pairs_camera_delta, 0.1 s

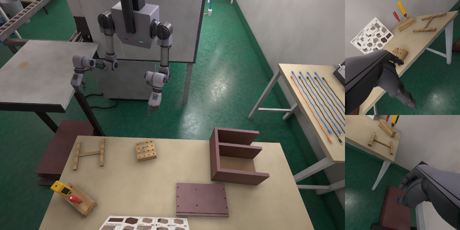R -670 -180 1304, -2 61 79, -30 75 -59, 20, tips 15 29 124, 22 65 126, 5 64 126, -11 40 66, -27 38 60. L -138 -41 1218, -4 60 80, 29 -76 59, 70, tips 15 13 123, 25 -101 126, 5 -44 75, -11 -40 67, -27 -37 61. Base. Camera 1855, 3 -61 -79

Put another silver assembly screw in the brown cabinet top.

R: position x=+0 y=+0 z=+0 grip=-1 thumb thumb_x=+0 thumb_y=+0 thumb_z=+0 index index_x=+0 index_y=+1 index_z=+0 middle middle_x=+0 middle_y=+0 middle_z=+0 ring ring_x=+0 ring_y=+0 ring_z=-1 little little_x=+0 little_y=+0 little_z=+0 | L: position x=-1 y=+6 z=-3 rotation rx=-0.2 ry=-1.8 rz=-1.1 grip=-6 thumb thumb_x=+1 thumb_y=-4 thumb_z=+2 index index_x=+0 index_y=+3 index_z=+0 middle middle_x=+0 middle_y=+0 middle_z=-1 ring ring_x=+0 ring_y=-1 ring_z=-1 little little_x=+0 little_y=-1 little_z=-1 | base forward=+0 left=+0 turn_left=+0.0
